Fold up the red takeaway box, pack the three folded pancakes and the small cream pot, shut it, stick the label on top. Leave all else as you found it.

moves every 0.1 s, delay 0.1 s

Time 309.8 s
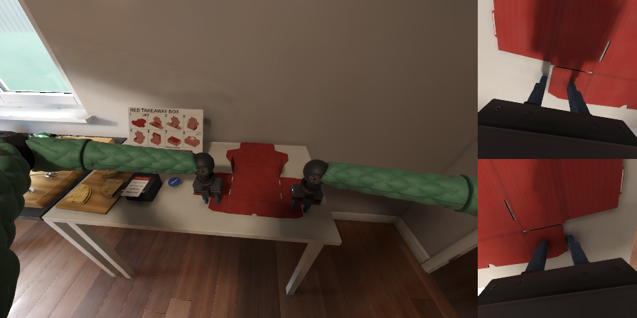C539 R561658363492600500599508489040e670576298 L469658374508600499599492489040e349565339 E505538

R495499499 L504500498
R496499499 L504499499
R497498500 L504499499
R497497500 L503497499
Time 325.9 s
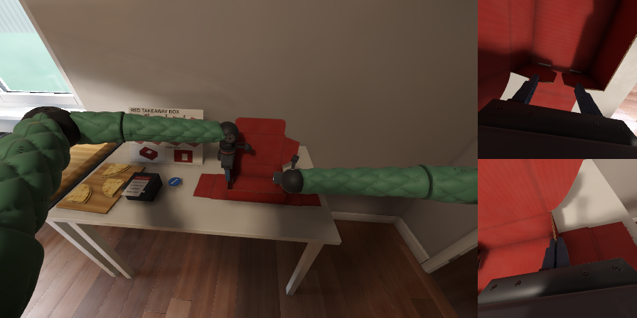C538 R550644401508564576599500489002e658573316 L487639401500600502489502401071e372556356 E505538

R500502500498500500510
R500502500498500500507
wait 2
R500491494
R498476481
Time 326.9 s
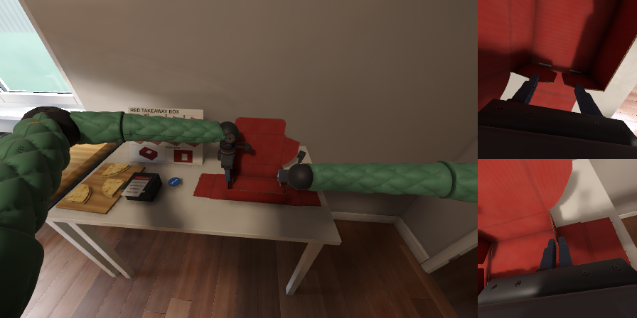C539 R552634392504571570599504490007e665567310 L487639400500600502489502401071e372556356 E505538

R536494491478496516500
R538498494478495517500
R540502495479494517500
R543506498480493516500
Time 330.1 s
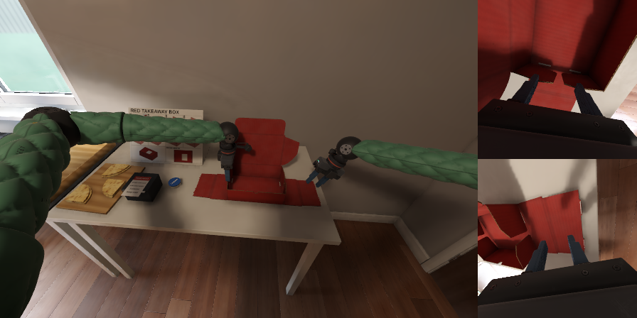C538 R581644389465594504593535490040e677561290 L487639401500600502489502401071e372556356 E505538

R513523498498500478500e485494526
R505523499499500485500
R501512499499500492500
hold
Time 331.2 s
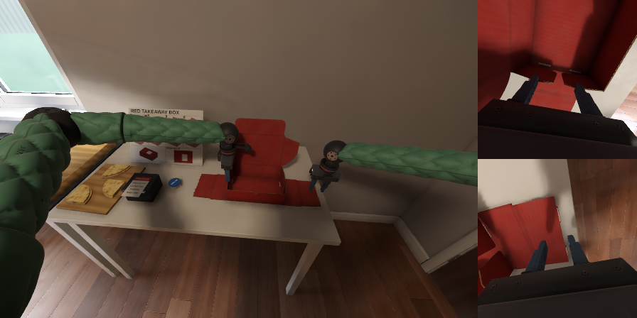C539 R587653388492600501599508489040e672559299 L487640400500600502489502401071e372556356 E505538

hold
hold
R497508500
R495516500
R494516499
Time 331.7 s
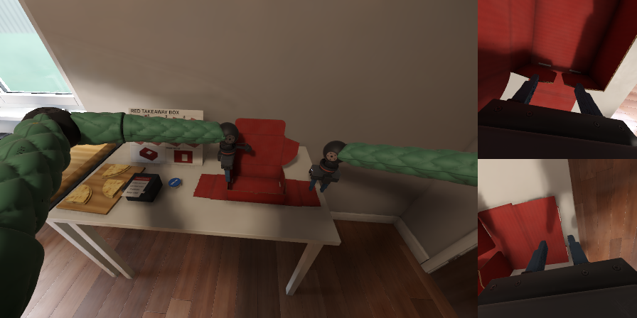C539 R586654388492600501599508489040e672559300 L487640401500600502489502401071e372556356 E505538

R495510500
R495505500
R494501500
R493501500
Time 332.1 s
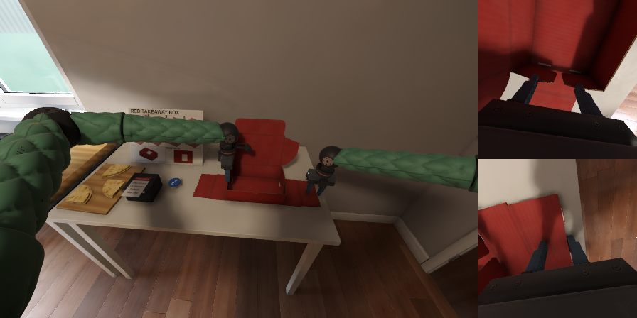C539 R584659388493600501599507489041e671562301 L487640401500600502489502401071e372556356 E505538

R494500500
R493498500
R493495500
R494492500e497497505
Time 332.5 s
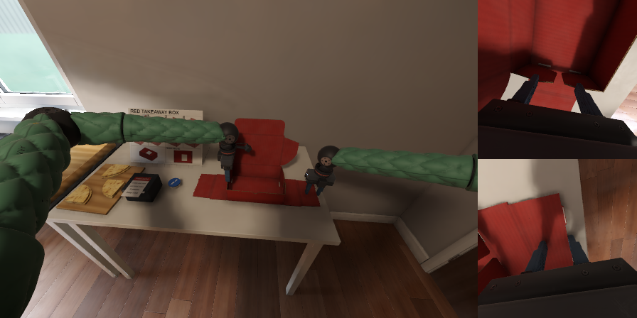C539 R583659388493600501599507489041e670562302 L487640401500600502489501401071e371556356 E505538

R495490499
R494488500501500504500
R492485500501500507500
R491482500501500509500
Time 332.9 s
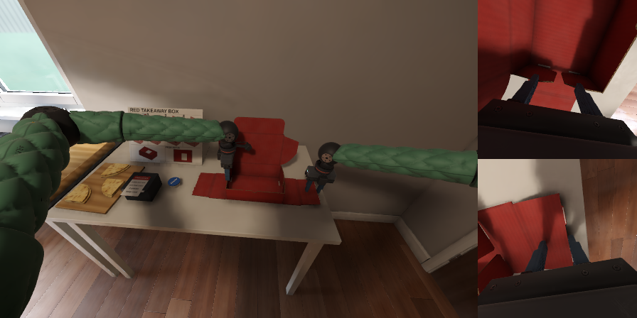C539 R582654388492600501599508489041e670559302 L487638401500600501489501401071e371555356 E505538

R489480500501499510500
R491487500501499508500
hold
hold
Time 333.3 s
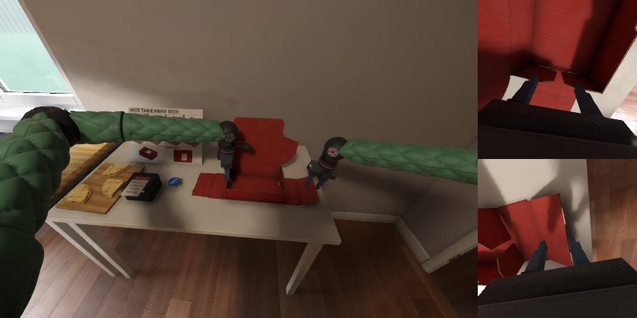C539 R580648388481598502598519490041e672559298 L487638401500600501489501401071e371556356 E505538

hold
R487488500501500506500
R477477502501500510500e499499502
R472477502501500511500 L498510497
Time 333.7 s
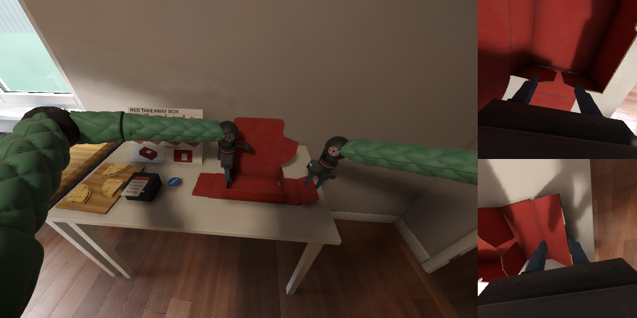C539 R578646389477597503597523490041e673559297 L487638401500600501489501401071e371556356 E505538

R470483503501500510500 L497510497
R470492502501500508500 L496510497
R470497502501500507500
R472501502501500506500e489508515 L496510498
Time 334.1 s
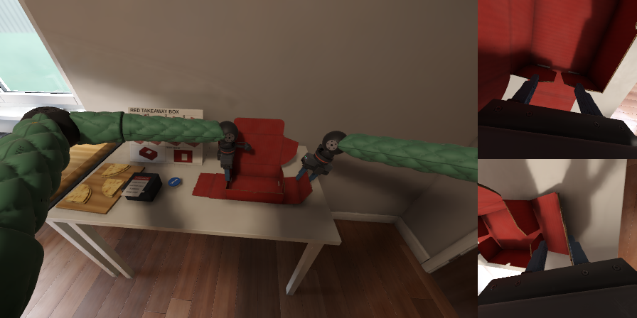C539 R566639390464593504593536490041e672559299 L486639401500600501489501401071e371556356 E505538

R478504501500500504500e491506513
R499500499500500498500e496501506 L496510498
R522496497499500492500e502494498
R535495496499500491500e505491493 L497509497
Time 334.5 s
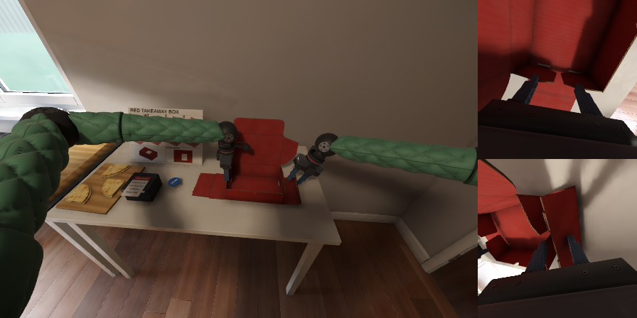C539 R560640390461592504592539490040e670561303 L486639401500600501489501401071e371556355 E505538

R539497495499500492500e509494487
R536490495500500501500e513499479
R530482496501500510500 L499509497
R517486497501500508500
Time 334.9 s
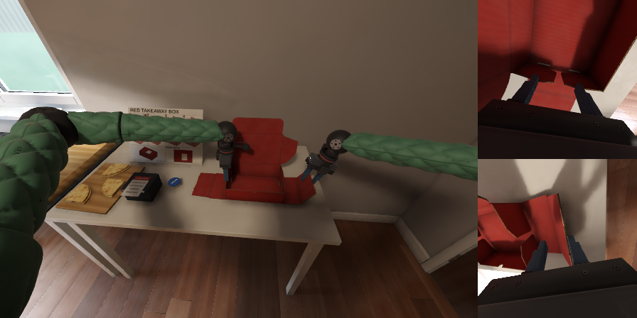C539 R576638389468595503594532490040e675557294 L486639400500600500489500401071e371556355 E505538

R505494499
R498498500500500500500
hold
hold
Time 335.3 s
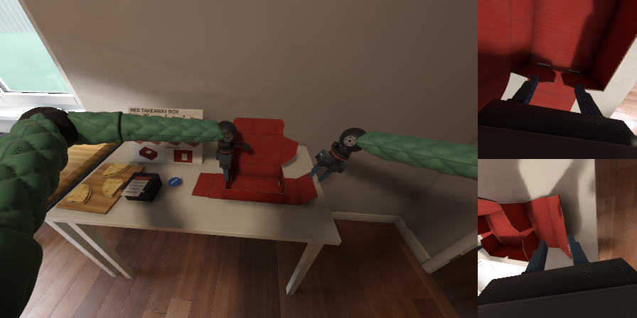C539 R580634388461592504592539490040e678558289 L485639401500600500489500401071e370556355 E505538

hold
R517505498501500506469
R532512496501500512500
R528525496501500511500
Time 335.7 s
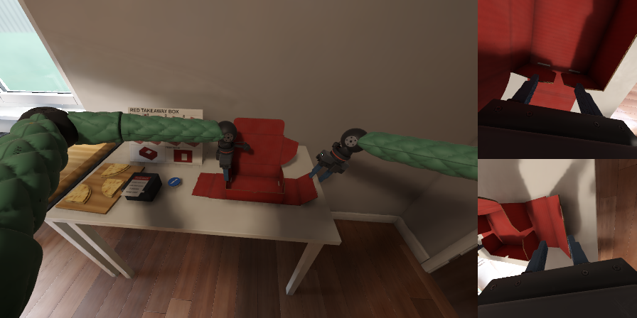C539 R583636388458591505590542490040e680559286 L485639400500600500489500401071e371556355 E505538

R510536498501500506500e499515500
R489536500
R477528502
R471517502
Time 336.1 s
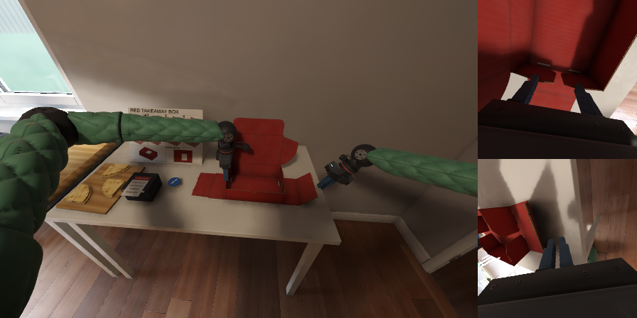C539 R588649388448586505585552491009e680565282 L485639401500600500489500401071e370556355 E505538

R470509502
R473503502
R475499502
R481491501500500503500e494501511
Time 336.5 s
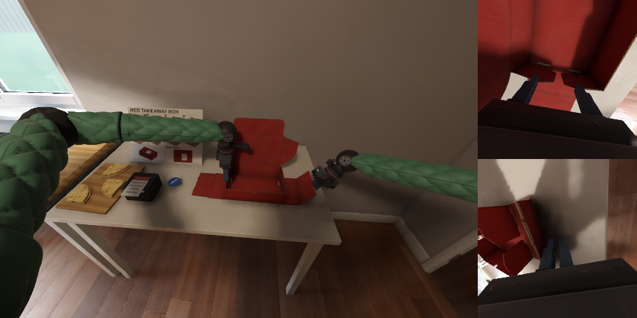C539 R576655389449586505585552491009e677569289 L485639401500600500489500401071e370556355 E505538

R487483501501500506500e498499504
R487479501502500510500
R484478501502500514500
R482479501501500516500
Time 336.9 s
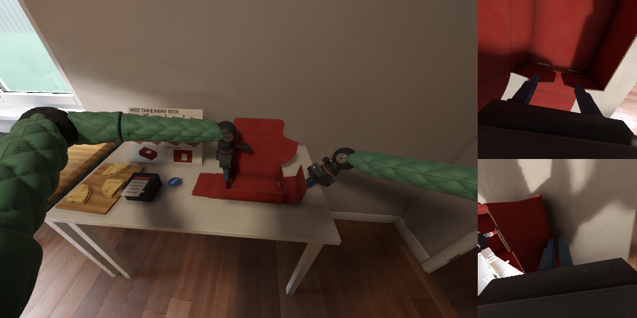C539 R570649390442581507580559491008e676569290 L485639401500600500489500401071e370556355 E505538

R482482501502500516500
R488488501501500510500
R495495500
hold
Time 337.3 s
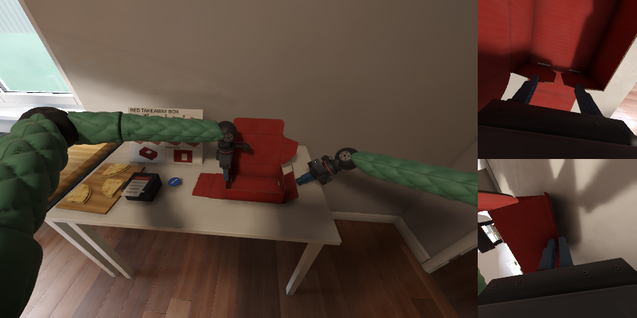C539 R563643390427568508567574493008e677573288 L485639401500600500489500401071e370556355 E505538

hold
R499499500501500502540
R498499501501500504540
R497502502500500503540
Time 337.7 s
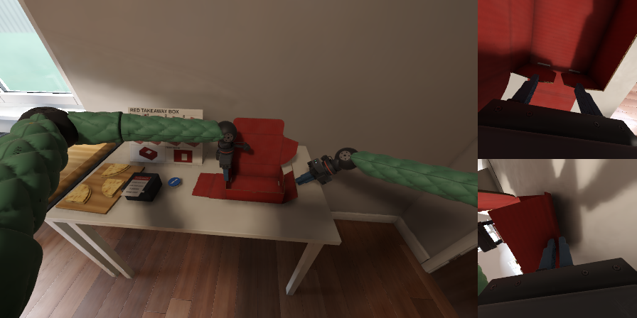C539 R563642390426566508566575493008e677574287 L485639401500600500489500401071e370556355 E505538

R495505501500500501535
R490501499
R486495497
R482489495501501497500e495491512
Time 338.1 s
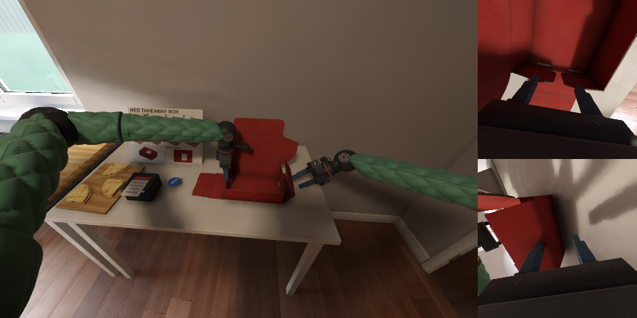C539 R561644391424564508564577493056e676576288 L485639401500600500489500401071e370556355 E505538

R480487494502503493500
R478487493504504490500
R477489493505505488500
R476492494505506487500
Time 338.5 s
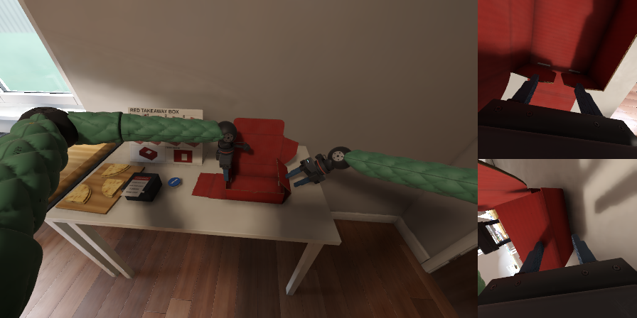C539 R554639389430570513570571493056e675569291 L485639401500600500489500401071e370556355 E505538

R477496495506506487500
R479499497506505487500
R484501498506505485500e484486526
R489505499507505482500e480488529
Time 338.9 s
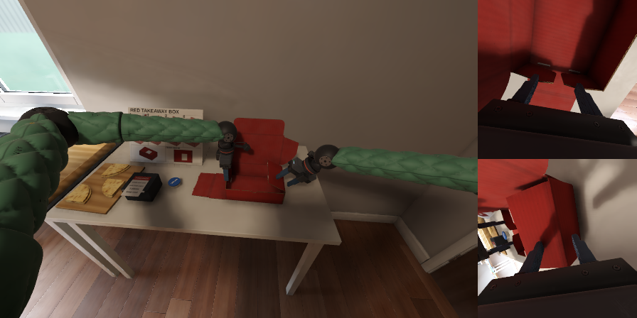C539 R545637387446580525581558491056e672561300 L485639401500600500489500401071e371556355 E505538

R493509500508505479500e477492531
R496514500509505476500e475496533
R500515500510504476500e474498532
R501510499506502484500
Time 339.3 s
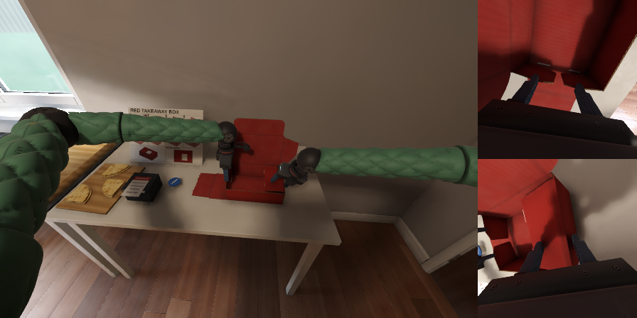C539 R542642388474589538594532490056e663557311 L486639401500600500489500401071e371556355 E505538

R500503499502501493500
hold
hold
R505505498499500495460
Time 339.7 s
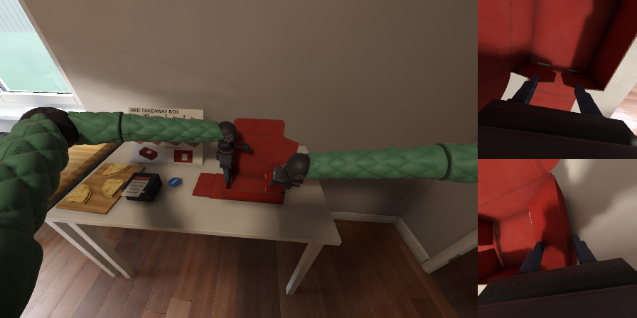C539 R542644387487589544598519490056e659556316 L486639400500600500489500401071e371556355 E505538

R509509498499500490460
R509510498499500488460
R506508499498500489490
R503508499498500490492
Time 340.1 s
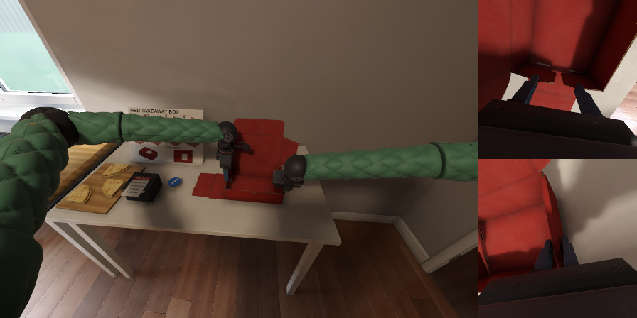C539 R545647387498590543599508489017e657555319 L485639401500600500489500401071e371556355 E505538

R503509499498500490492
R502505500499500493486 L502506497
L506504497
L510501497
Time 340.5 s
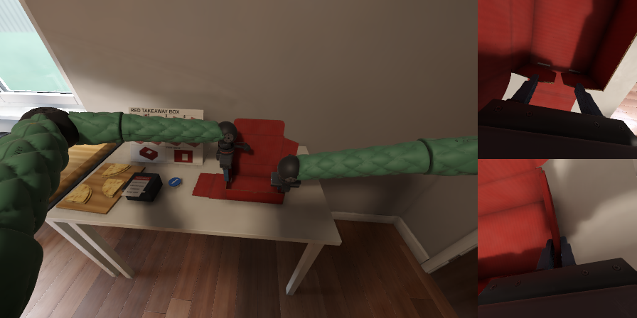C539 R546648387507590542599497489010e653554323 L486639400500600500489500401072e372556355 E505538

L511497497500497500500
R501504499499500498497 L509493497500480500500
R501504499499500498504 L506489499500463500500
L505488499500455499500e505498503
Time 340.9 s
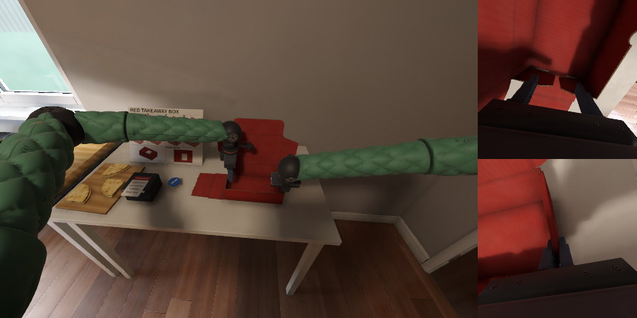C539 R546648387507590542599497490009e653554322 L490638399500600500501500400072e374556356 E505538

Re492499508 L505488499500454499500
L505488499500454500500
L505488501500454500500
L505491500500454500500
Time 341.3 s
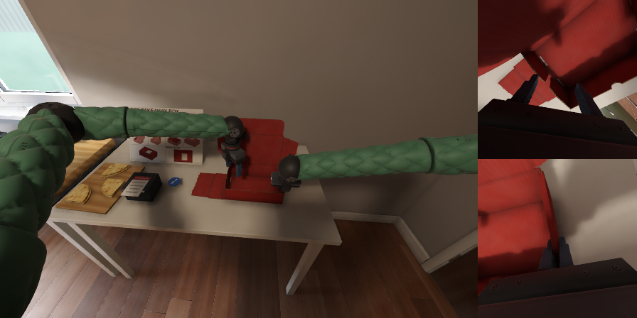C539 R546648387507590542599497490009e653553323 L492633400500600500565500424072e375554357 E505538

L504490500500458500500
L503493499500473500500
hold
hold
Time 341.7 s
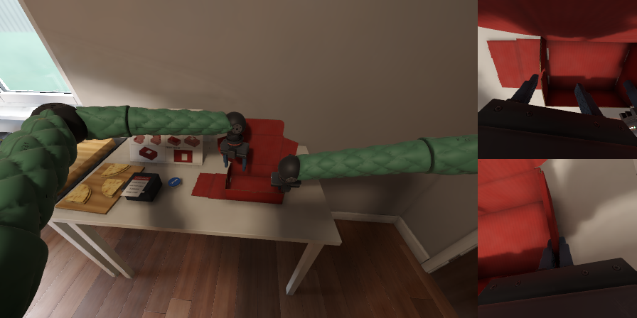C539 R546648387507590542599497490009e653553323 L494630400500600500596500472072e377554358 E505538

hold
L522498503499497496460e516504508
L546497506498494491460e530509514
L555497506498493490460
